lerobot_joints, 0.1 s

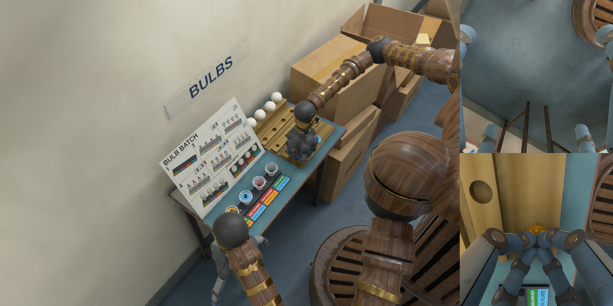R joints 39 69 -110 117 63 -83 -53, 514 -68 22, 0 0 -100, -72 69 0, 6, tips 0 -14 179, 14 1 179, 0 11 178, -11 0 179. L joints -66 -66 102 139 82 -116 111, 318 538 261, 0 0 -100, 0 -100 0, 195, tips 0 110 179, 110 0 179, 0 -110 179, -110 0 179. Torso joints 356. Base. Camera 52 723 1219, 48 -40 -78, -74 -66 -11
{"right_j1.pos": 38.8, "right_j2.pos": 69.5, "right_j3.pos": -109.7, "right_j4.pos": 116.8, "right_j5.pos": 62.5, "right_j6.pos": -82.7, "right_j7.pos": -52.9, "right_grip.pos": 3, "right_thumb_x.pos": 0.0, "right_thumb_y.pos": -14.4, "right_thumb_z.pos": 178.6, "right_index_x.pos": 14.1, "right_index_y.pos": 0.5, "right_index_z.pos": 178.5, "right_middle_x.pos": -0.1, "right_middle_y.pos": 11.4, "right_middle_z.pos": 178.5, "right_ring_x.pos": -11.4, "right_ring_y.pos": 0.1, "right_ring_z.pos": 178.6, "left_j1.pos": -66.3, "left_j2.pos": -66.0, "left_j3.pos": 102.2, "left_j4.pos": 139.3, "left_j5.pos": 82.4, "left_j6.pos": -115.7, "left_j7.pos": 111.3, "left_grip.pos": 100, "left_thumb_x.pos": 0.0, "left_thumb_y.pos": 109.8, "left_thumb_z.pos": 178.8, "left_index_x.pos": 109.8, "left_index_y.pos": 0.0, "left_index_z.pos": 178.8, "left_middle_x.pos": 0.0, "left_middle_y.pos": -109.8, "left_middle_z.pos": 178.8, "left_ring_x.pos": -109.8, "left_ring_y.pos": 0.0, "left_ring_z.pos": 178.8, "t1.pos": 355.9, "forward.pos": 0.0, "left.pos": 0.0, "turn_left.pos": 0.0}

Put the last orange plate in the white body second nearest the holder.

{"right_j1.pos": 38.6, "right_j2.pos": 70.4, "right_j3.pos": -108.3, "right_j4.pos": 117.8, "right_j5.pos": 63.9, "right_j6.pos": -83.8, "right_j7.pos": -52.5, "right_grip.pos": 0, "right_thumb_x.pos": 0.0, "right_thumb_y.pos": -3.1, "right_thumb_z.pos": 172.4, "right_index_x.pos": -2.9, "right_index_y.pos": 0.4, "right_index_z.pos": 168.4, "right_middle_x.pos": 0.0, "right_middle_y.pos": -4.9, "right_middle_z.pos": 168.3, "right_ring_x.pos": 5.9, "right_ring_y.pos": -0.2, "right_ring_z.pos": 168.0, "left_j1.pos": -66.3, "left_j2.pos": -66.0, "left_j3.pos": 102.1, "left_j4.pos": 139.3, "left_j5.pos": 82.4, "left_j6.pos": -115.7, "left_j7.pos": 111.3, "left_grip.pos": 100, "left_thumb_x.pos": 0.0, "left_thumb_y.pos": 109.8, "left_thumb_z.pos": 178.8, "left_index_x.pos": 109.8, "left_index_y.pos": 0.0, "left_index_z.pos": 178.8, "left_middle_x.pos": 0.0, "left_middle_y.pos": -109.8, "left_middle_z.pos": 178.8, "left_ring_x.pos": -109.8, "left_ring_y.pos": 0.0, "left_ring_z.pos": 178.8, "t1.pos": 356.0, "forward.pos": 0.0, "left.pos": 0.1, "turn_left.pos": 0.0}
